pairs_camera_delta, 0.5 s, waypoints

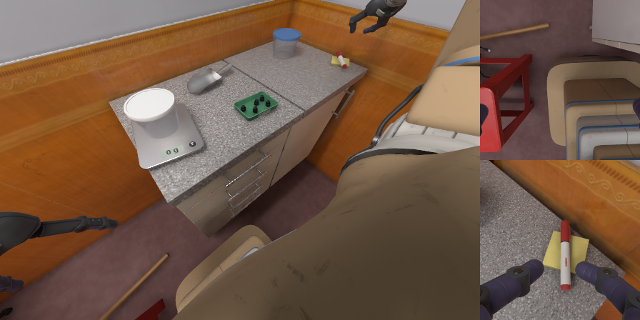R 430 -465 571, 10 -18 98, 99 11 -8, 28, tips 0 -23 146, 0 22 147. L -308 163 283, 0 57 82, 77 -52 36, 126, tips 0 75 146, 0 -74 147. Camera 356, 0 -56 -83

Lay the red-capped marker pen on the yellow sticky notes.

done
